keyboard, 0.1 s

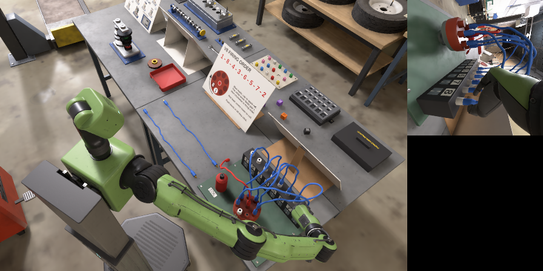R 409 1128 443, 49 65 58, -70 -10 71, 14, tips 15 26 125, 15 67 126, 7 44 74, -10 40 70. Base. Camera 2113, 0 81 58, 100 0 0

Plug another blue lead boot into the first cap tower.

> a8 r13 s14 k1 q1 j4 x1 thumb 0 1 0
